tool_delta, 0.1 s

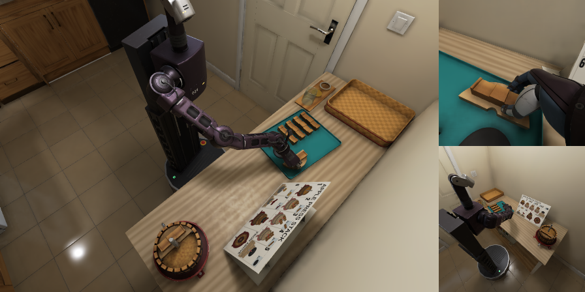R 360 1031 552, 35 91 23, 56 0 -83, 24, tips 12 20 104, 21 56 105, 5 56 105, -8 33 50, -18 34 45. Base. Camera 1066, -2 85 53, 100 2 0

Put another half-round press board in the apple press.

R511501475500500500485t503523493i497487496m499490497r500500499l500501498 B500500500
